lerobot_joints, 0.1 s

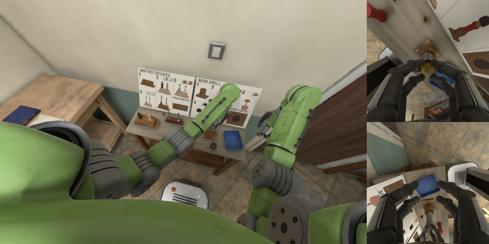R joints 17 -13 92 33 120 148 -68, 494 -320 233, 0 1 -100, -99 15 1, 36, tips 19 -25 147, 18 26 147, -18 26 147, -18 -26 147. L joints -32 20 43 44 52 -138 -136, 528 -85 167, 0 0 -100, 76 -65 0, 11, tips 18 13 147, 18 -14 147, -18 -14 147, -18 14 147. Torso joints 795. Base. Camera 101 15 807, 51 13 -85, 24 -97 0
{"right_j1.pos": 16.5, "right_j2.pos": -12.8, "right_j3.pos": 92.3, "right_j4.pos": 33.2, "right_j5.pos": 119.8, "right_j6.pos": 148.5, "right_j7.pos": -68.1, "right_grip.pos": 28, "right_thumb_x.pos": 19.0, "right_thumb_y.pos": -25.3, "right_thumb_z.pos": 146.9, "right_index_x.pos": 18.4, "right_index_y.pos": 26.2, "right_index_z.pos": 146.6, "right_middle_x.pos": -18.4, "right_middle_y.pos": 25.9, "right_middle_z.pos": 146.7, "right_ring_x.pos": -18.4, "right_ring_y.pos": -25.6, "right_ring_z.pos": 146.6, "left_j1.pos": -32.3, "left_j2.pos": 20.4, "left_j3.pos": 43.2, "left_j4.pos": 44.2, "left_j5.pos": 52.0, "left_j6.pos": -137.6, "left_j7.pos": -136.1, "left_grip.pos": 9, "left_thumb_x.pos": 18.5, "left_thumb_y.pos": 13.1, "left_thumb_z.pos": 146.7, "left_index_x.pos": 18.4, "left_index_y.pos": -13.9, "left_index_z.pos": 147.2, "left_middle_x.pos": -18.4, "left_middle_y.pos": -13.6, "left_middle_z.pos": 147.0, "left_ring_x.pos": -18.4, "left_ring_y.pos": 14.1, "left_ring_z.pos": 146.6, "t1.pos": 795.0, "forward.pos": 0.0, "left.pos": 0.0, "turn_left.pos": 0.0}

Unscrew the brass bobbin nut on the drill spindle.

{"right_j1.pos": 16.5, "right_j2.pos": -12.8, "right_j3.pos": 92.3, "right_j4.pos": 33.2, "right_j5.pos": 119.8, "right_j6.pos": 148.5, "right_j7.pos": -68.1, "right_grip.pos": 28, "right_thumb_x.pos": 18.9, "right_thumb_y.pos": -25.5, "right_thumb_z.pos": 146.9, "right_index_x.pos": 18.4, "right_index_y.pos": 26.4, "right_index_z.pos": 146.5, "right_middle_x.pos": -18.4, "right_middle_y.pos": 26.2, "right_middle_z.pos": 146.8, "right_ring_x.pos": -18.4, "right_ring_y.pos": -25.5, "right_ring_z.pos": 146.6, "left_j1.pos": -32.4, "left_j2.pos": 20.4, "left_j3.pos": 43.2, "left_j4.pos": 44.2, "left_j5.pos": 52.0, "left_j6.pos": -137.7, "left_j7.pos": -136.1, "left_grip.pos": 0, "left_thumb_x.pos": 18.5, "left_thumb_y.pos": 7.0, "left_thumb_z.pos": 146.7, "left_index_x.pos": 18.4, "left_index_y.pos": -5.8, "left_index_z.pos": 146.3, "left_middle_x.pos": -18.4, "left_middle_y.pos": -6.4, "left_middle_z.pos": 147.0, "left_ring_x.pos": -18.4, "left_ring_y.pos": 8.0, "left_ring_z.pos": 146.7, "t1.pos": 795.0, "forward.pos": 0.0, "left.pos": 0.0, "turn_left.pos": 0.0}
